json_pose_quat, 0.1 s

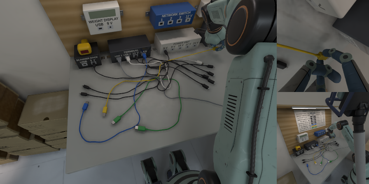R 535 -370 904, 7 -53 -84, 10 -84 54, 21, tips 0 29 102, 14 0 145, -12 -1 144. Base. Head -15 56. Camera 55 192 1371, 54 -14 -83, -26 -97 0
{"arm": {"position": [0.535, -0.370, 0.904], "rotation": [0.280, 0.958, 0.057, 0.019], "gripper": 0.021, "thumb": [0.000, 0.029, 0.102], "index": [0.014, 0.000, 0.145], "middle": [-0.012, -0.001, 0.144]}, "base": [0.000, 0.000, 0.000], "head": [-0.259, 0.976]}

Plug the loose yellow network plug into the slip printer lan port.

{"arm": {"position": [0.534, -0.381, 0.904], "rotation": [0.284, 0.957, 0.062, 0.019], "gripper": 0.006, "thumb": [0.000, 0.028, 0.102], "index": [-0.005, -0.001, 0.136], "middle": [0.006, -0.004, 0.134]}}
